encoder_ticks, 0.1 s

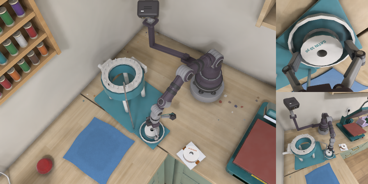R joints 16 65 9 64 15 40 6, 363 -91 25, 15 -9 -98, 48 88 0, 82. Camera 727 229 1176, -37 -37 -85, -60 80 -9
2225,2790,2153,2777,2217,2507,2114,82

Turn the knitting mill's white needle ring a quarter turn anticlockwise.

2227,2778,2153,2782,2218,2514,2113,82
